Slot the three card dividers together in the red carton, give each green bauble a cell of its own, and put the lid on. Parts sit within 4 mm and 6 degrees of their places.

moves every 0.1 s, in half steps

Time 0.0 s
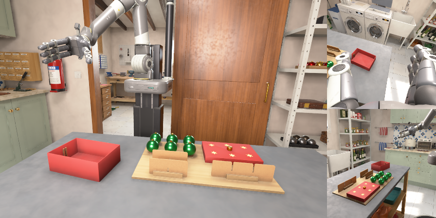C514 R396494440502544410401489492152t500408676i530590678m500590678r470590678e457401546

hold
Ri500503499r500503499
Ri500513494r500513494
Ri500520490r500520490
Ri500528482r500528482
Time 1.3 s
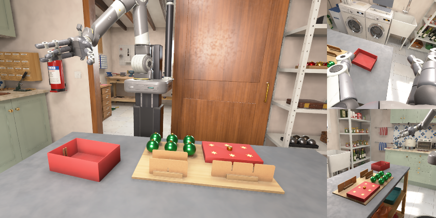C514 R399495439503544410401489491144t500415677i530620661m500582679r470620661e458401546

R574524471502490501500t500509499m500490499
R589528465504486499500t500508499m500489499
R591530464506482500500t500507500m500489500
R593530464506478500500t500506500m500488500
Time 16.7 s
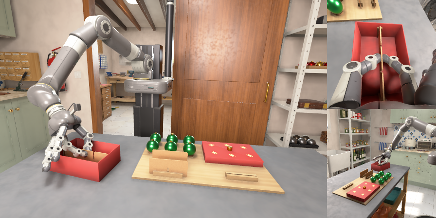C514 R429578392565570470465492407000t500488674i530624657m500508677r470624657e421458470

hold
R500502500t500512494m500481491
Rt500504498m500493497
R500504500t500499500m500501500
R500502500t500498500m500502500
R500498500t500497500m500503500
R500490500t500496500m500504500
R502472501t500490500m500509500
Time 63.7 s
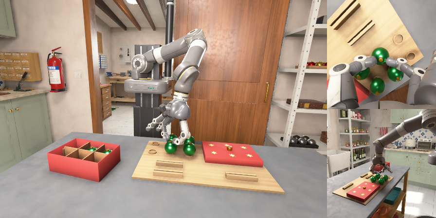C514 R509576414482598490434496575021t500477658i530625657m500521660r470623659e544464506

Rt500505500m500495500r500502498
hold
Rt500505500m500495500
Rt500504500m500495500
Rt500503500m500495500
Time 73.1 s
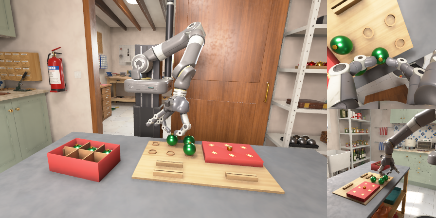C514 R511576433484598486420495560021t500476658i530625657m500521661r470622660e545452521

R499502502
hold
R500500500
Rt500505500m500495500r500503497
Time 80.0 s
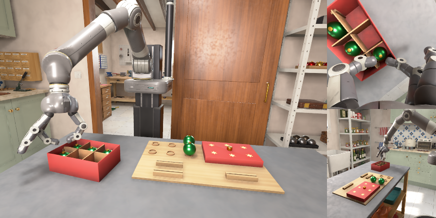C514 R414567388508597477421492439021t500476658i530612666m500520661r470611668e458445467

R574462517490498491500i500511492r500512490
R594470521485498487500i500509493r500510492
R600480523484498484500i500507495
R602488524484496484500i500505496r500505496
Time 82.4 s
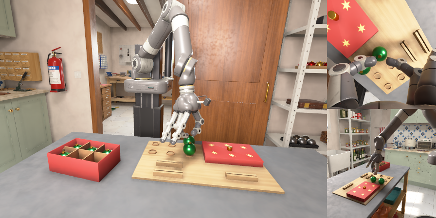C514 R529569411510598482424496435021t500476658i530623659m500521661r470619662e510433494

R500500500r500505496
Rr500503497
hold
hold
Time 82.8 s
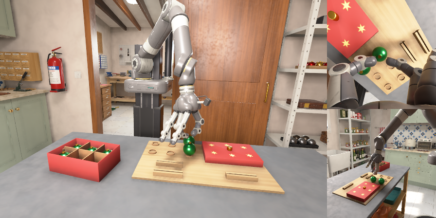C514 R529569411510598481424496435021t500476658i530623659m500521661r470624658e510433493

R499506502
R499518502
R499526502
R499526502
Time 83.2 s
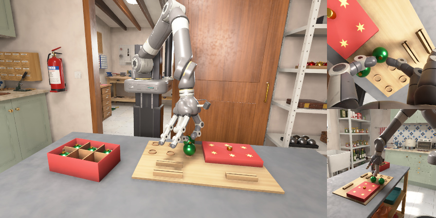C514 R529573411510598481424496435021t500476658i530623659m500521661r470624657e511434492

R499520502
R500516500
R498510499
R498502499
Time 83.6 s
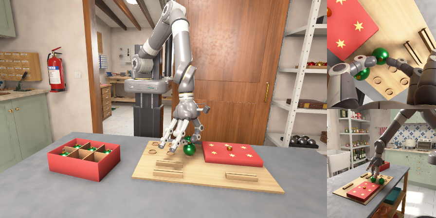C514 R528577411510598481424496435021t500476658i530623659m500521661r470624657e511436490

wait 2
Rt500501500i500502498m500499500
R500500500t500505500m500494500
hold
Rt500505500m500494499
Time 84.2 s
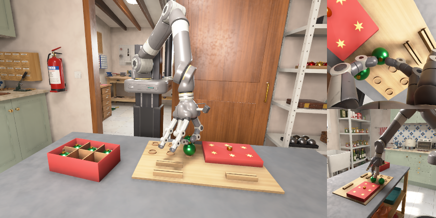C514 R528576411510598481424496435016t500478658i530622659m500518661r470624657e511436490

Rt500504500m500494499
Rm500495499
Rt500503500m500495500
Rt500504500m500501500
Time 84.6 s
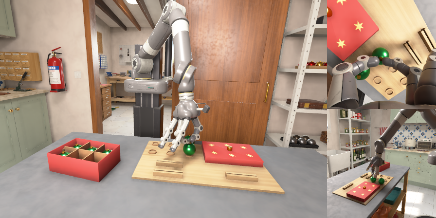C514 R529576411510598481424496435006t500482658i530622659m500512660r470624657e511436490

Rt500504500
Rt500499500m500499500
Rt500500499i500501499m500495498r500498502
Rt500500499i500498501m500493498r500493506
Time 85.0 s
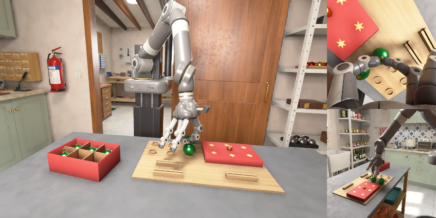C514 R529576411510598481424496435004t500484657i530622660m500511660r470624657e511436490

Ri500497503m500495498
Rt500503499i500496503m500495498r500492506
Rt500504498i500496503m500494497r500492506
Rt500505498i500495504m500493497r500492506
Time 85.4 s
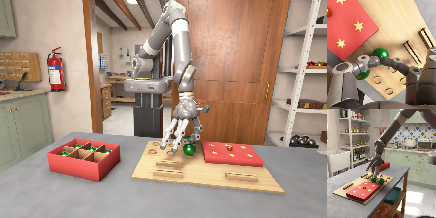C514 R528576411510598481424496435003t500484657i530616664m500510660r470615664e511436490

Ri500492506r500492505
Rr500492505
R500492500i500496503r500492505
R500476500i500498501r500492505
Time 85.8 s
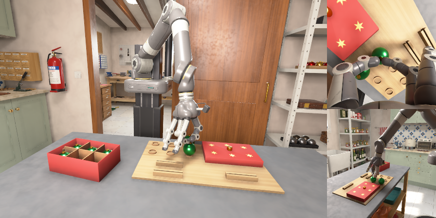C514 R528576411510598481424496435003t500484658i530609669m500510660r470607670e511435490

R494452498500498500500m500493496r500492504
R484428497
R465418491500498500500i500497502
R444420484500496500500i500495503r500496501
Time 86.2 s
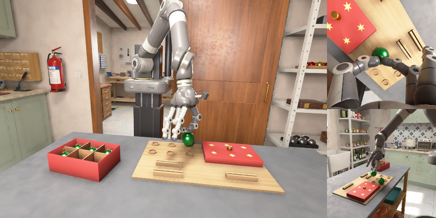C514 R525561410511598481425496434003t500484658i530607670m500510660r470598675e506428496

R424434476499494502500
R410448472t500505497i500498501
R404464472502496501500i500499501
R400476471502494501500
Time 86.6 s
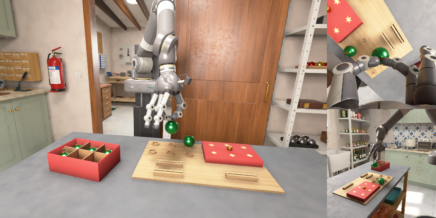C514 R509550405511598481427495432003t500484658i530603673m500510660r470594676e495422496

R396484469
R396490471499496502500i500504497
R398496472499496502500
R396498469499496502500e460512473
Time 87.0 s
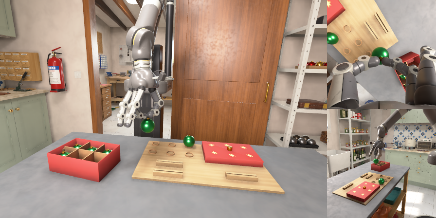C514 R483547398511598482430494429003t500484658i530605672m500510660r470594676e485422491

R396500469500496500500i500498501e459514470
R396502469498496499500i500495503e455514469
R396504471497496501500
R396506471
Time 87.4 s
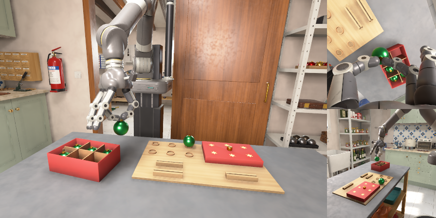C514 R463547392511598481432494427003t500484658i530604672m500510660r470594676e475426484

R398510472497496501500
R398516472497496501500
R402524473499496502500
R410536474500496500500
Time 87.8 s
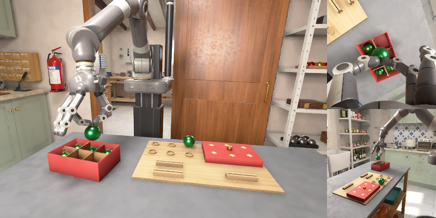C514 R438551385511598481435493424003t500484658i530602673m500510660r470594676e463433476

R435542480
R463540490
R486528498497500501500
R498512499
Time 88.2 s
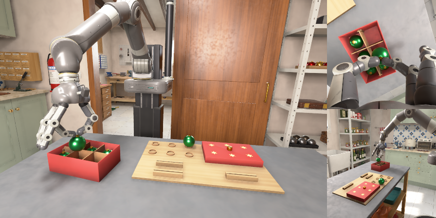C514 R428559382512598482436493424003t500484658i530602673m500510660r470594676e457439470

hold
hold
R500512500
R500528500
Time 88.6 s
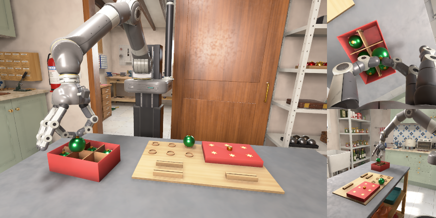C514 R428560382511598481436492424003t500484658i530602673m500510660r470594676e457440470

R500544500
R499550502
R501550503
R502546501
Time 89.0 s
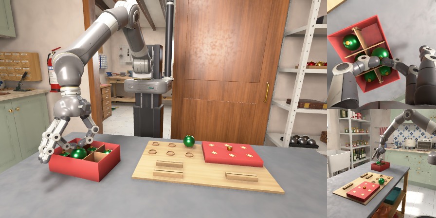C514 R428571382511598481436493424003t500484658i530602673m500510660r470594676e455445467

R500534500
R498522499
hold
hold
